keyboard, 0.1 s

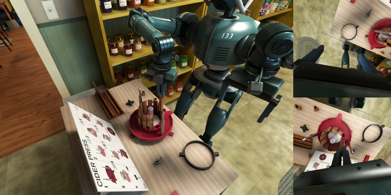R 48 415 499, 0 100 1, 88 0 -47, 6. L 277 342 331, 1 100 0, -67 0 74, 110. Base. Camera 1438, -2 66 75, 100 4 0

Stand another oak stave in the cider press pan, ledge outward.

R> d1 f22 x6
